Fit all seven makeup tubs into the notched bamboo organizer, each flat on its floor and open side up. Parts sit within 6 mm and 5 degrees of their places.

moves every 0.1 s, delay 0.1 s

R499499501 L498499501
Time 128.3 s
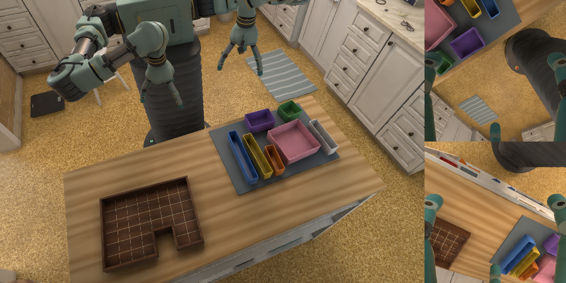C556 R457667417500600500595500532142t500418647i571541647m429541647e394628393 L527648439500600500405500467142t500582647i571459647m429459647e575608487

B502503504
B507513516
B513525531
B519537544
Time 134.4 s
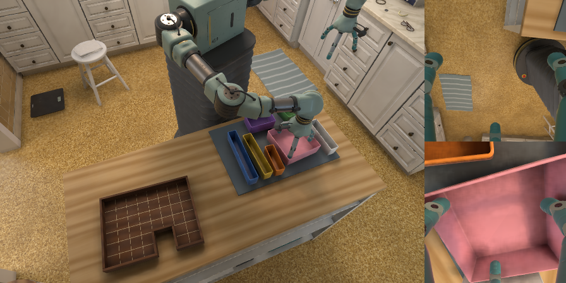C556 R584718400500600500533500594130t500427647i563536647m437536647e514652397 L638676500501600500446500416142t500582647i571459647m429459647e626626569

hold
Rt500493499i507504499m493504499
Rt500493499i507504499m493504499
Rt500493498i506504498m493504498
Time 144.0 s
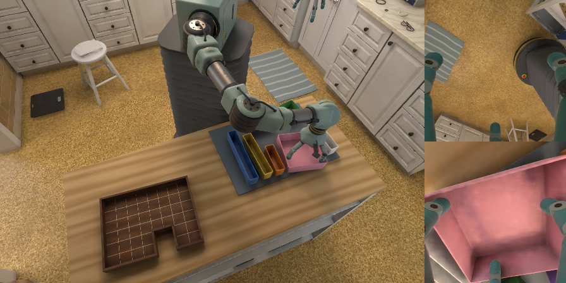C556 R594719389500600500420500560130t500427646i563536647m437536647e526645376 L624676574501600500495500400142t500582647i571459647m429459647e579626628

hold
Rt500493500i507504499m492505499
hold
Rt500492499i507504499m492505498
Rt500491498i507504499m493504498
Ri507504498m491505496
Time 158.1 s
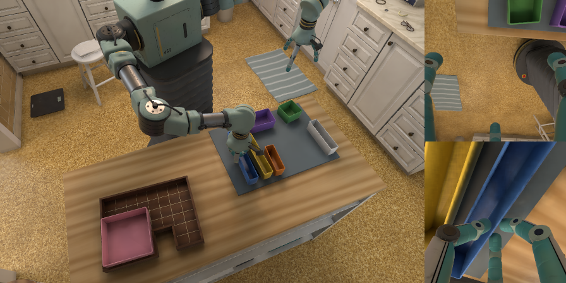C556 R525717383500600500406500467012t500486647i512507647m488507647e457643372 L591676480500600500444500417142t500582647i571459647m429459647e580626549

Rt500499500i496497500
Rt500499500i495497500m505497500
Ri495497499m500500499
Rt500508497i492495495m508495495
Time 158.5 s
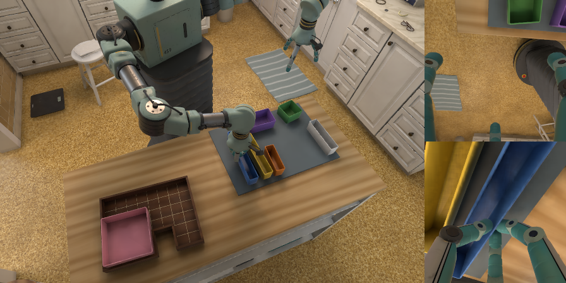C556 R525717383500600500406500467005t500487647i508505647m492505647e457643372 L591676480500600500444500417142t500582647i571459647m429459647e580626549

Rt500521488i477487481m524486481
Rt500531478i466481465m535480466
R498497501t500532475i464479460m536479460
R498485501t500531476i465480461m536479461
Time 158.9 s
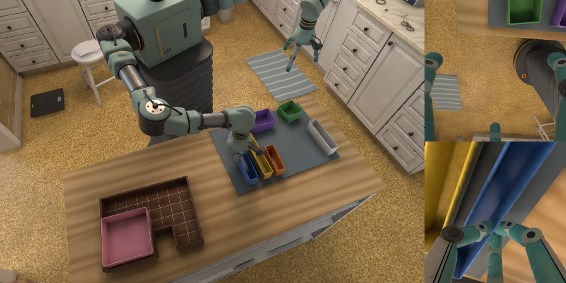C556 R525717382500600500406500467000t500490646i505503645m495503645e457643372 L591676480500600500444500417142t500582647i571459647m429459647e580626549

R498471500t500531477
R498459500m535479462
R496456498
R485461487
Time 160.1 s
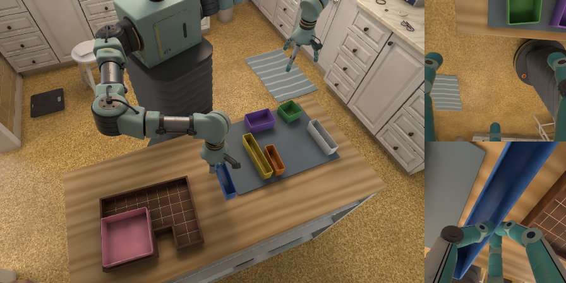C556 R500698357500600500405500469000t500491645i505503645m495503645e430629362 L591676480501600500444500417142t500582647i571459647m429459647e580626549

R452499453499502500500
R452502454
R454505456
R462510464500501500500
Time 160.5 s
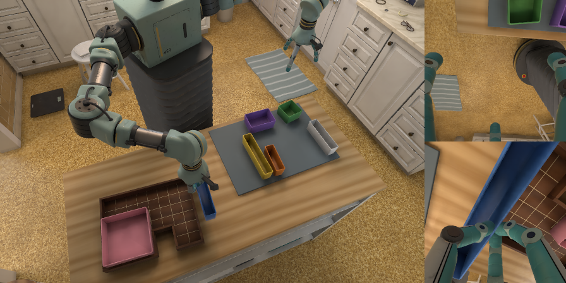C556 R484698340500600500405500470000t500491645i505503645m495503645e416628360 L591676480500600500444500417142t500582647i571459647m429459647e580626549

R472512473
R485509486
hold
R498499500
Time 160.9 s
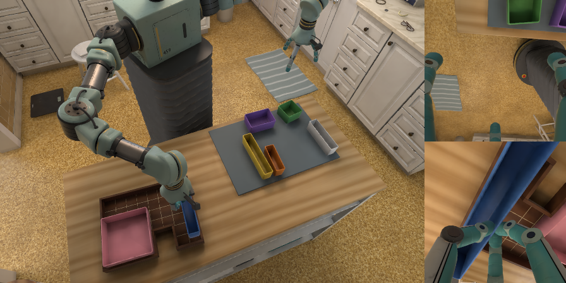C556 R473702329500600500404500471000t500491645i505503645m495503645e410631360 L591676480501600500444500417142t500582647i571459647m429459647e580626549

hold
hold
hold
hold
R500499501
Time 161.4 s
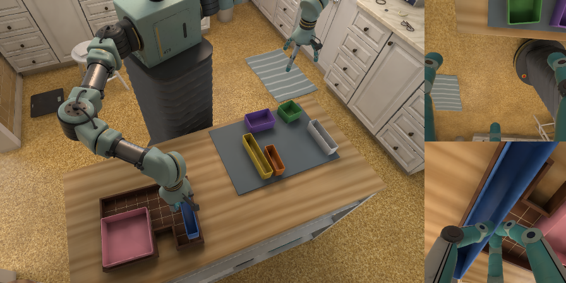C556 R473702328500600500404500471000t500491645i505503645m495503645e410631360 L591676480501600500444500417142t500582647i571459647m429459647e580626549

R501498502
hold
hold
hold
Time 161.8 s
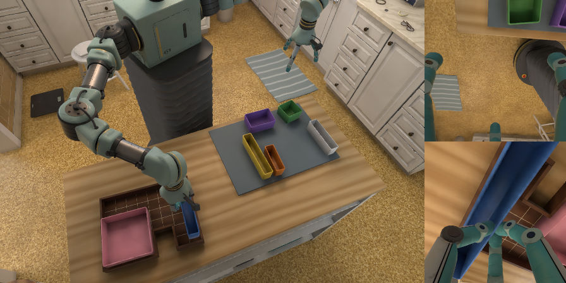C556 R473702329500600500404500471000t500491645i505503645m495503645e410631360 L591676480501600500444500417142t500582647i571459647m429459647e580626549

hold
R498505501501500499500
R498511500
R498517500
R499519501
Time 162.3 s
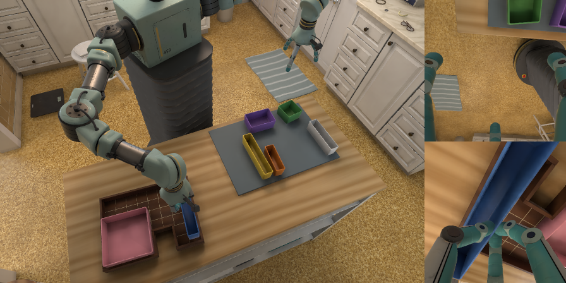C556 R473705328501600501404501471000t500491645i505503645m495503645e410632360 L591676480501600500444500417142t500582647i571459647m429459647e580626549

R500521502
R500522501
R500518501
R499515501
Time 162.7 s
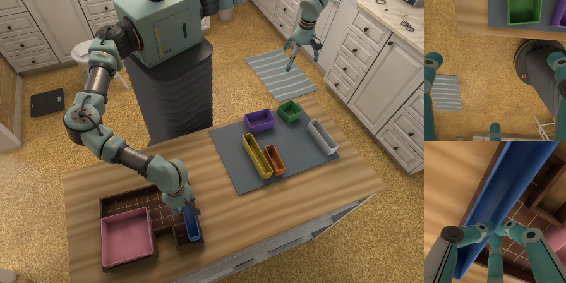C556 R473713328501600501404501471000t500491645i505503645m495503645e411637360 L591676480501600500444500417142t500582647i571459647m429459647e580626549

R499511501
R499509501
R499505501
hold
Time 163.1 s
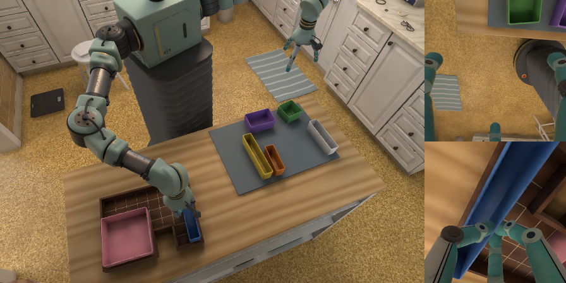C556 R473718328501600501404501471000t500491645i505503645m495503645e412640360 L591676480501600500444500417142t500582647i571459647m429459647e580626549

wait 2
Rt500524484i471483473m529483473
Rt500509496i489493493m511493493
Rt500499500i501500500m499500500
Rt500498500i501501500m498501500
Rt500497499i502501499m498501499
Rt500497499i503501499m497501499
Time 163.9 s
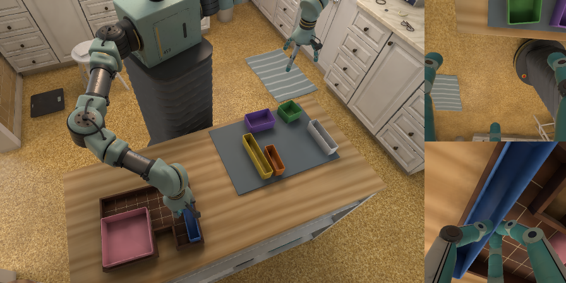C556 R473718329501600501404501471003t500488646i507505646m493505646e412640360 L591676480501600500444500417142t500582647i571459647m429459647e580626549

Rt500495500i506503500m494503500
Ri507503501m494503501
Rt500499501
R499499501t500500501m497501501
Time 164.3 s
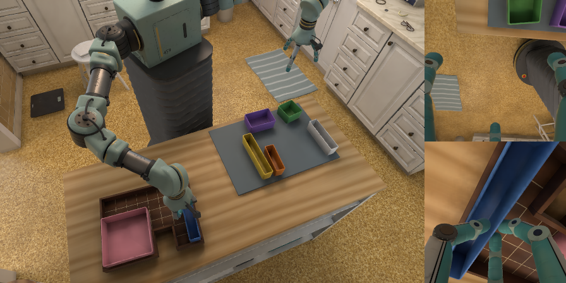C556 R473718329501600501404501471014t500483646i512507646m488507645e412640360 L591676480501600500444500417142t500582647i571459647m429459647e580626549

hold
hold
R499486501
R501473502
R508463507
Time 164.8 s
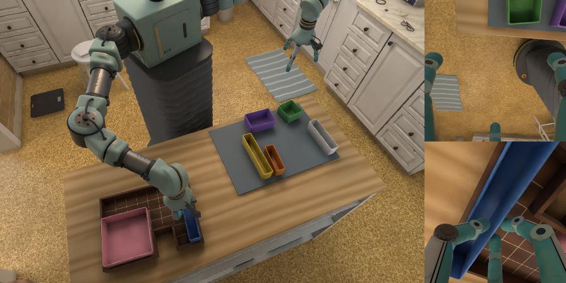C556 R473717329501600501404501471018t500483647i514508646m486508646e412640360 L591676480501600500444500417142t500582647i571459647m429459647e580626549

R517464515
R530472525500499500500
R539481533500498500500
R545490537500498500500
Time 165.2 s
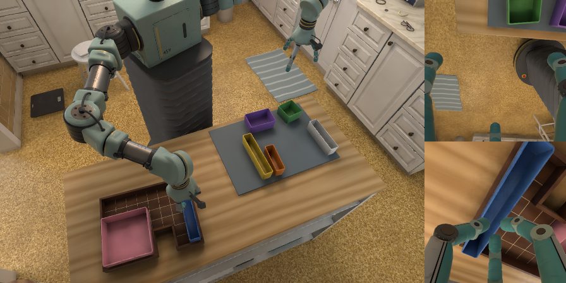C556 R479705333501600501404501471018t500483647i514508646m486508646e414633360 L591676480501600500444500417142t500582647i571459647m429459647e580626549

R546495538500498500500
R547498539500498500500
R546500539500498500500
R546500539
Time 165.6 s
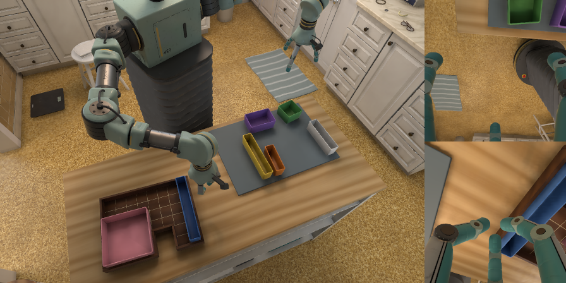C556 R496703347501600501405501468018t500483647i514508646m486508646e427632361 L591676480500600500444500417142t500582647i571459647m429459647e580626549

R545500538500498500500
R545499539e546509515
R546499539500498500500e547509518
R546499538e549507522
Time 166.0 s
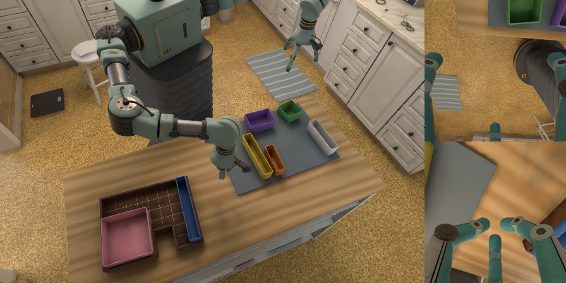C556 R513703360500600500406500466018t500483647i514508646m486508646e443633365 L591676480501600500444500417142t500582647i571459647m429459647e580626549

R546500538500498499500
R544504537
R542506536
R534509529500499500500
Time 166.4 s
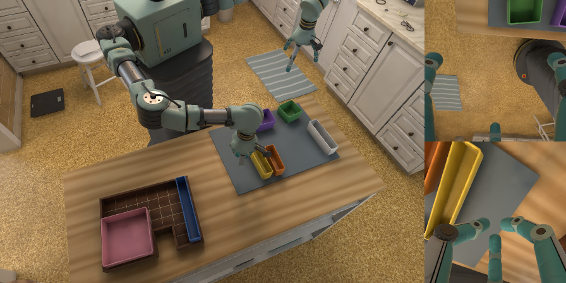C556 R530704374500600501407500464018t500483647i514508646m486508646e460635374 L591676480500600500444500417142t500582647i571459647m429459647e580626549

R524511521
R512508511
hold
hold
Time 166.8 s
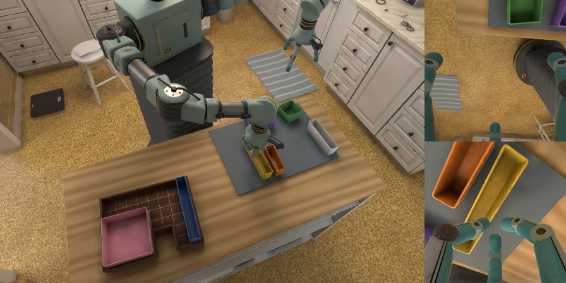C556 R541708383499600501407500463018t500483647i514508646m486508646e471638382 L591676480500600500444500417142t500582647i571459647m429459647e580626549

hold
hold
hold
hold
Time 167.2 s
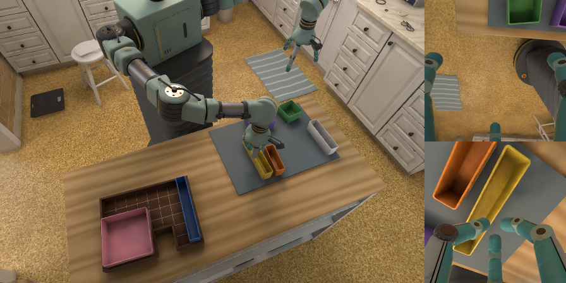C556 R541708383500600501407500463018t500483647i514508646m486508646e471638382 L591676480501600500444500417142t500582647i571459647m429459647e580626549

R498508502
R497518502499499500500
R497524502
R498522501
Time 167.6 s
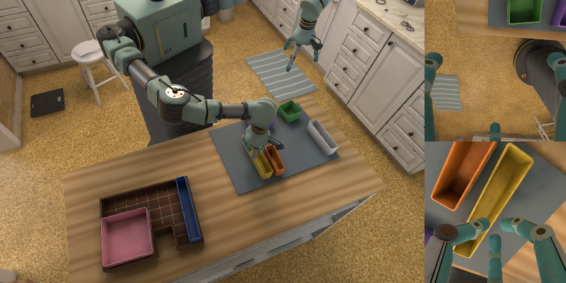C556 R541711383500600500407500463018t500483647i514508646m486508646e471640382 L591676480500600500444500417142t500582647i571459647m429459647e580626549

R498514501
hold
hold
hold
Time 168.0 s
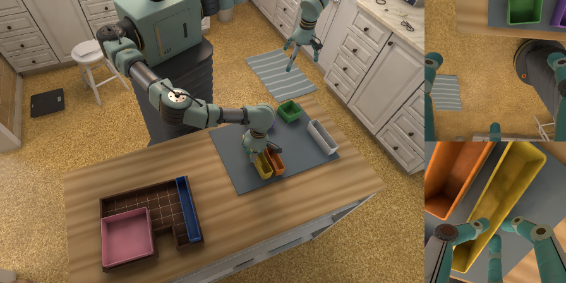C556 R541717384500600500407500462018t500483647i514508646m486508646e471644383 L591676480500600500444500417142t500582647i571459647m429459647e580626549

hold
hold
R498498500
R497498499
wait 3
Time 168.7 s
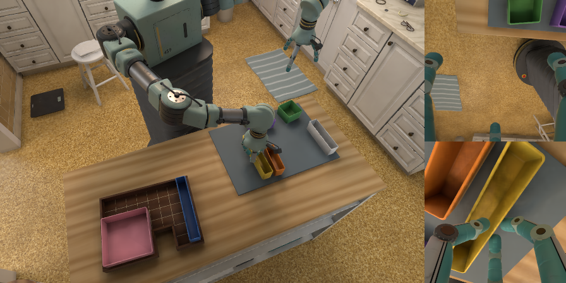C556 R541717383500600500407500462018t500483647i514508646m486508646e471644382 L591676480500600500444500417142t500582647i571459647m429459647e580626549

Rt500504500i497498500m503499500
Rt500505500i496498500m504498500
Rt500505500
Rt500505500i496498500m504498500
Rt500505500i496498500m504498500
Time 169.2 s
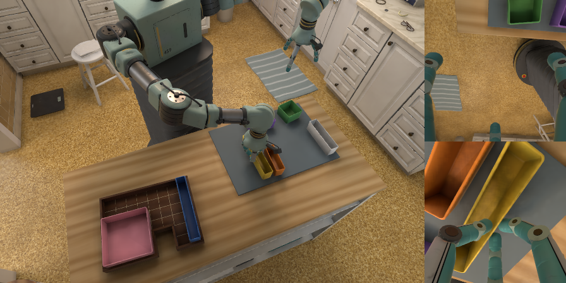C556 R541717383500600500407500462010t500487647i511506646m489507646e471644382 L591676480500600500444500417142t500582647i571459647m429459647e580626549

Rt500500499i496498500m504498500
Rt500499499i495497500m499500500
hold
Rt500507497i493495496m507495496
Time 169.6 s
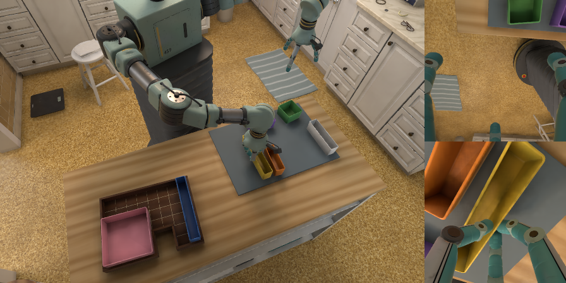C556 R541717383500600500407500462005t500488647i508505647m491506647e471643382 L591676480501600500444500417142t500582647i571459647m429459647e580626549

Rt500520489i478487482m524486483
Rt500530479i467480466m535480467
Rt500532475i465479460m536479461
R498496501t500531476m535479462
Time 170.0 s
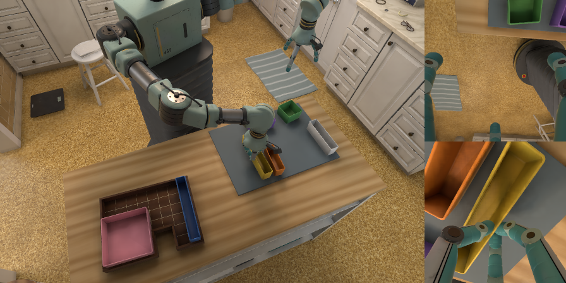C556 R541717383500600500407500462000t500491646i504504646m494504645e471644382 L591676480500600500444500417142t500582647i571459647m429459647e580626549

R498484501m535479463
R498471500i466479462
R498460500
R496457498
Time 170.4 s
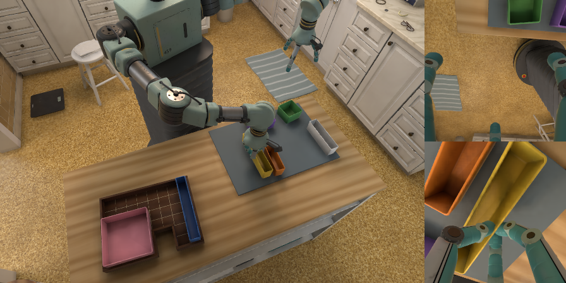C556 R540713383500600500407500462000t500491645i504504645m495504645e471641382 L591676480500600500444500417142t500582647i571459647m429459647e580626549

R484461489501501500500
R469469477
R456481466500502500500
R450490462500502500500
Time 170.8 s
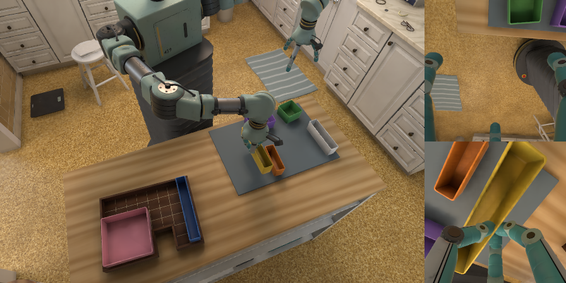C556 R538701381500600500407500463000t500491645i504504645m495504645e465631378 L591676480500600500444500417142t500582647i571459647m429459647e580626549

R447497459500502500500
R447498459
R448499460500502500500
R448499460
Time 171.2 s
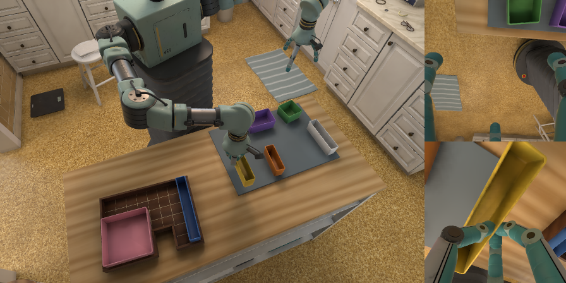C556 R518697365500600500406500465000t500491645i504504645m495504645e448629368 L591676480501600500444500417142t500582647i571459647m429459647e580626549

R448499460500502500500e455503487
R447499459
R447500459500502500500
R447499459
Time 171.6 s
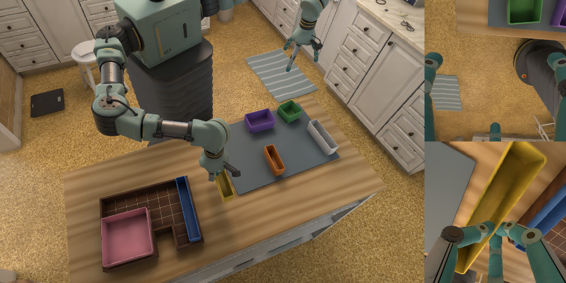C556 R500698350500600500406500467000t500491645i504504645m495504645e430629362 L591676480500600500444500417142t500582647i571459647m429459647e580626549

R447499459500502500500
R448499459
R448502459500502501500
R450506462
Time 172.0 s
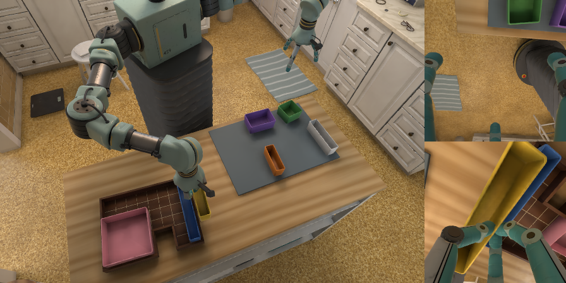C556 R481698335501600500405501469000t500491645i504504645m495504645e415629360 L591676480501600500444500417142t500582647i571459647m429459647e580626549

R459510469
R470512478500501500500
R483509488
hold
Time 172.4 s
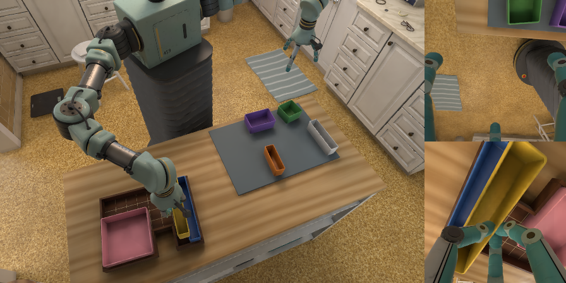C556 R466701322500600500404500471000t500491645i504504645m495504645e407631360 L591676480501600500444500417142t500582647i571459647m429459647e580626549

hold
hold
hold
hold
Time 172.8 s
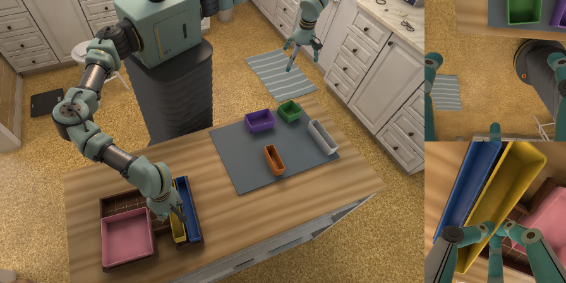C556 R464703321500600500404500471000t500491645i504504645m495504645e406632360 L591676480501600500444500417142t500582647i571459647m429459647e580626549

hold
R500498502
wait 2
R500499501
hold
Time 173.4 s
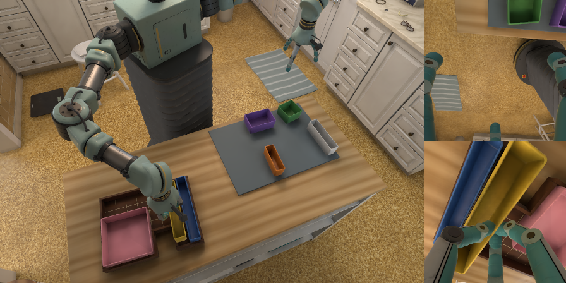C556 R464703321500600500404500471000t500491645i504504645m495504645e406632360 L591676480501600500444500417142t500582647i571459647m429459647e580626549

hold
R500504500
R501510500500499500500
R501516500
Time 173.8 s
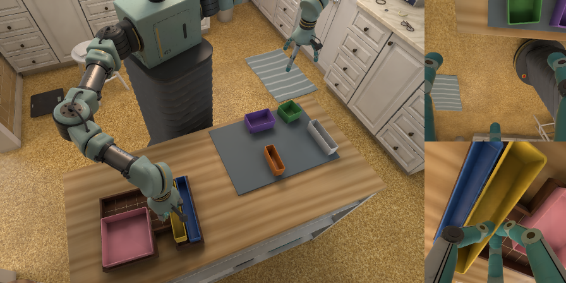C556 R465704321500600500404500471000t500491645i504504645m495504645e406632360 L591676480501600500444500417142t500582647i571459647m429459647e580626549

R500518500
R500520500
R499522501
R499519501
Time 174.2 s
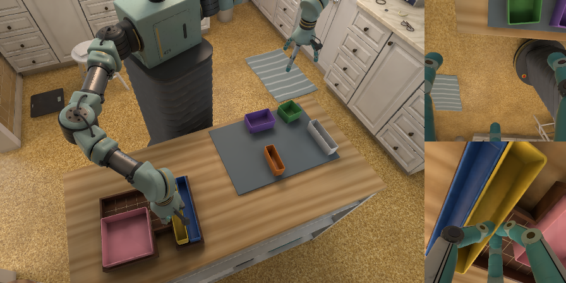C556 R465711321499600500405500470000t500491645i504504645m495504645e408636360 L591676480501600500444500417142t500582647i571459647m429459647e580626549

R499515501
R500510501
R500509501
hold
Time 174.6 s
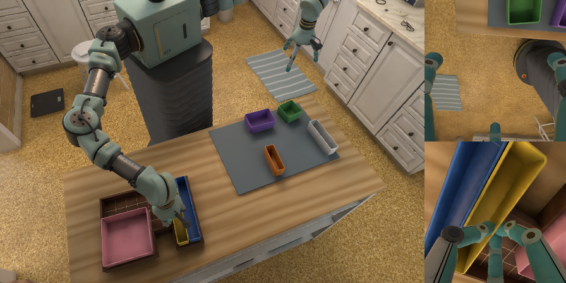C556 R465717321500600500405500470000t500491645i504504645m495504645e409639360 L591676480501600500444500417142t500582647i571459647m429459647e580626549

hold
R499499501
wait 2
Rt500517490i480488483m520488484
Rt500500501i499500500m501500500
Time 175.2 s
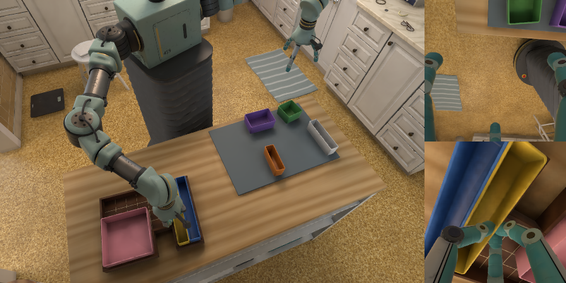C556 R465718321500600500405500470000t500491645i504504645m495504645e409640360 L591676480501600500444500417142t500582647i571459647m429459647e580626549

Rt500499500i501501500m499501500
Rt500497500i502501500m498501500
Rt500497499i502501499m497501499
Rt500495500i506502500m495502500
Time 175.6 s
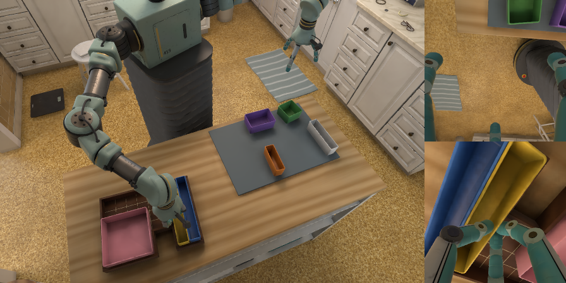C556 R465718321500600500405500470004t500489646i506506646m493506646e409640360 L591676480501600500444500417142t500582647i571459647m429459647e580626549

Rt500495500i507502500m495502501
Rt500497501m495502502
Ri504501501m497501501
hold
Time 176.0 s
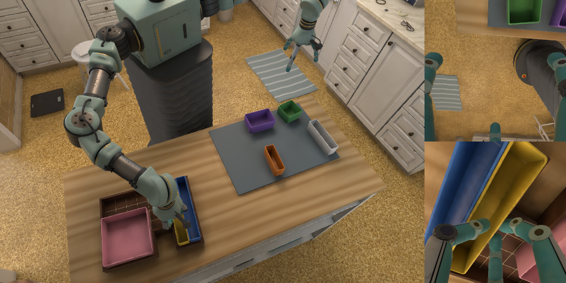C556 R465718321500600500405500470015t500483646i513508646m488508646e409640360 L591676480501600500444500417142t500582647i571459647m429459647e580626549

hold
Rm499500500
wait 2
R499486501
R500473502
R504464511500501500500
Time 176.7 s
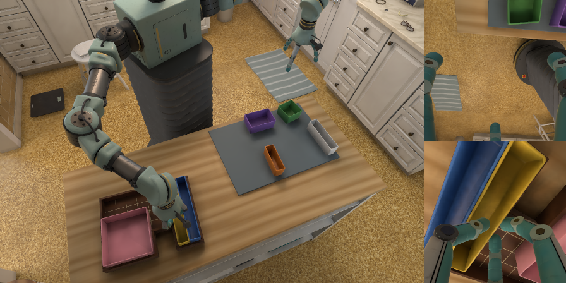C556 R465716321500600500405500470018t500483647i514508647m485508646e409640360 L591676480501600500444500417142t500582647i571459647m429459647e580626549

R509464523500502500500
R516472537500503500500
R522482546500503500500
R525492553500503500500
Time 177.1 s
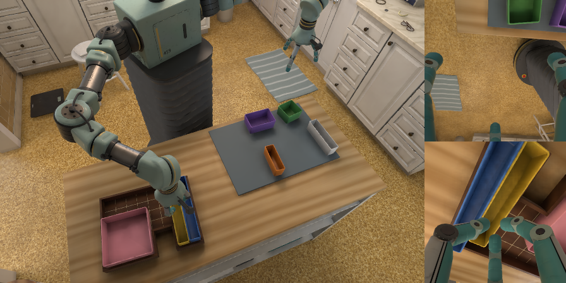C556 R470705330500600500404500473018t500483647i514508647m485508646e407633360 L591676480501600500444500417142t500582647i571459647m429459647e580626549

R527498555500503500500
R526501555500503500500
R526502555501503500500
R526501555501503499500
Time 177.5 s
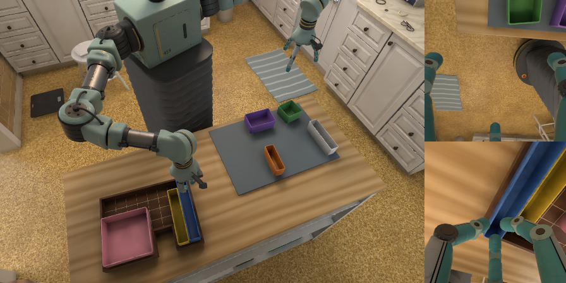C556 R479704349500600499403499476018t500483647i514508647m485508646e410632360 L591676480501600500444500417142t500582647i571459647m429459647e580626549

R526501555501503499500
R525501555500503499500
R525501555500503500500
R526501555
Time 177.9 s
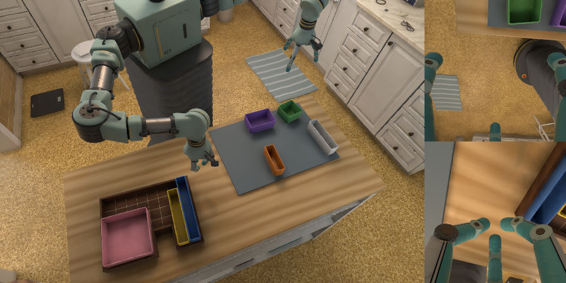C556 R489705369500600499402500480018t500483647i514508647m485508646e419634360 L591676480501600500444500417142t500582647i571459647m429459647e580626549

R526501554501502500500
R523501550501503500500
R519500543
R513500532500502499500
